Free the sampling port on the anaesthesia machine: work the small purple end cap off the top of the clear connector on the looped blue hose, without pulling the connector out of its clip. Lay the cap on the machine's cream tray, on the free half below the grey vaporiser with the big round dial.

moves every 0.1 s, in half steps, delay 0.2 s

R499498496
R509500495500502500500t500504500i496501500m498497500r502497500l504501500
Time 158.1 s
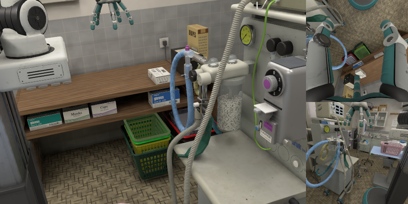C524 R453555589500600500472500596158t500410647i585472647m553573647r447573647l415472647e413445507

R525500491502508499500t500507500i493502500m496494500r504494500l507502500
R544502486504514499500t500510500i491503500m494492500r506492500l509503500
R560506483503516497500t500510500i490503500m494492500r506492500l510503500
R573508478503520497500t500509500i490503500m494491500r506491500l510503500
R583510477503524497500t500506500i490504500m494491500r506491500l510504500
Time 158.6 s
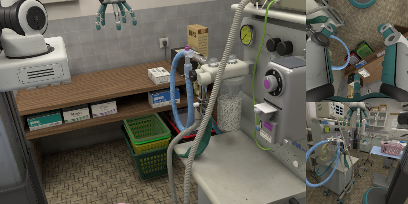C524 R462556587501600502480499598143t500421647i576475647m547564647r453564647l424475647e416445508

R591510476503526497500t500505500i490504500m494491500r506491500l510504500
R593512475502528495500t500505500i490504500m493491500r506491500l510504500
R593512475502528495500t500507500i490503500m493491500r507491500l510503500
R591512474504526494500t500507500i489503500m493491500r507491500l511503500
R591514476504526494500t500508500i489503500m493491500r507491500l511503500
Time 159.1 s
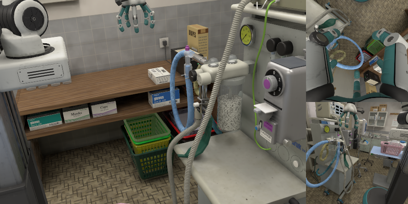C524 R486560581504600503505497600115t500431647i561481647m537551647r462551647l439481647e425449510

R589514477504526494500t500508500i489503500m493491500r507491500l511503500
R589518477503526497500t500509500i489504500m493491500r507491500l511504500
R589520475503528497500t500509500i489504500m493490500r507491500l511504500
R587522476504526494500t500509500i489504500m493490500r507490500l511504500
R584524479504524494500t500510500i489504500m493490500r507490500l511504500
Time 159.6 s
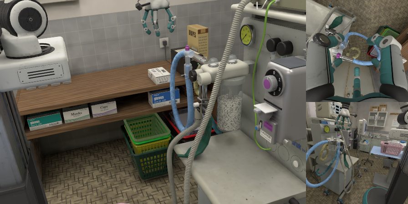C524 R512565575508600505530493595085t500443647i545485647m527538647r472538647l455485647e438455513

R572526483502522495500t500510500i493502500m497495500r503495500l507502500
R559528486503518497500t500511500i494502500m497495500r503495500l506502500
R541526490501512497500t500511500i495501500m498497500r503496500l505501500
R525522491t500511500
R511514494t500511497i484505494m490486494r510486494l516505494
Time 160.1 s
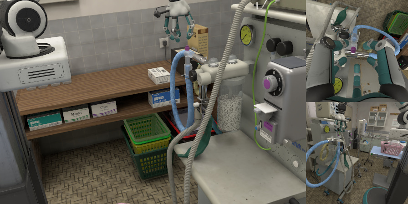C524 R530573572512599505546490588058t500459647i533489647m521528647r479528647l467489647e449463516

Rt500502499i499500499m499499499r501499499l501500499
Rt500503499i499501499m499499499r501499499l501501499
Rt500499501i507498502m504506502r496506502l493498502
hold
hold
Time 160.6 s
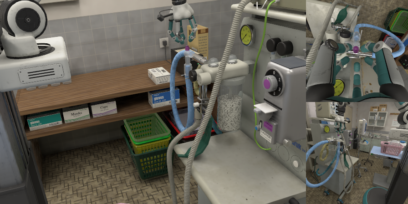C524 R532575571513599505546489588045t500468646i528491645m518524645r483524645l472491645e450464516

hold
R496496495
hold
hold
hold
R503514497t500501500i499500500m499499500r501499500l501500500
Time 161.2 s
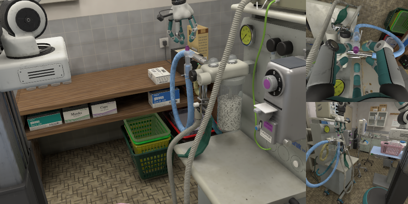C524 R532575571513599505546490588050t500467646i531490646m519526646r481526646l469490646e450464516

R508530497502498499500t500504500i496501500m498497500r502497500l504501500
R508536499
R506530500t500504500m498497500r502497500l504501500
R503526497t500504500i496501500m498497500r502497500l504501500
R503516497t500504500m498497500r502497500l504501500
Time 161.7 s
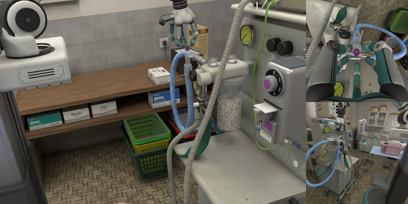C524 R533581571513599506545489588044t500471646i528491646m518524646r483524646l472491646e453467518

R501508497t500504500i496501500m498497500r502497500l504501500
Rt500504500i496501500m497497500r502497500l504502500
Rt500504500i496502500m497497500r502497500l504502500
Rt500504500i496502500m497497500r503497500l504502500
Rt500504500i496502500m498496500r503497500l504501500
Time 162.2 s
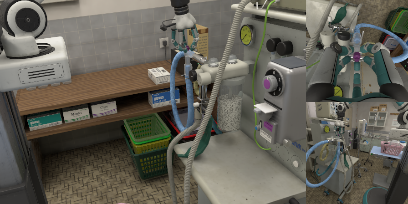C524 R534585572513599506545489588033t500477646i523492646m514520646r485520646l477493646e454469518

Rt500504500i496501500m498496500r503496500l504501500
Rt500504500i496501500m498496500r502496500l504501500
Rt500504500i496501500m497496500r502496500l504501500
R497498497500496500500t500505500i496501500m497496500r503496500l505501500
R499498496500486500500t500505500i495501500m497496500r503496500l505501500
